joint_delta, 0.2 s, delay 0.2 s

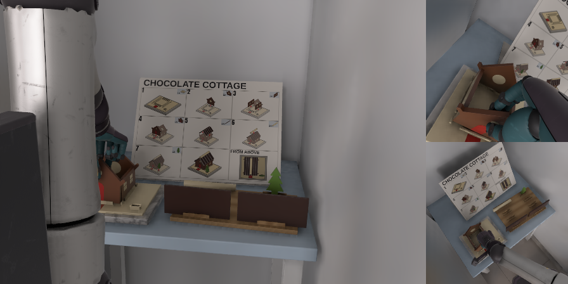R joints -12 8 11 110 -26 27 45, 510 171 95, 2 9 -100, 100 -1 2, 3, tips 15 36 124, 24 53 126, 7 55 125, -10 43 56, -22 42 51. Torso joints 559. Base. Camera -307 -244 430, 94 18 -28, 19 -98 2

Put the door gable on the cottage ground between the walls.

R476508492496450519541497t503516495i498491497m499494497r500499500l501499500
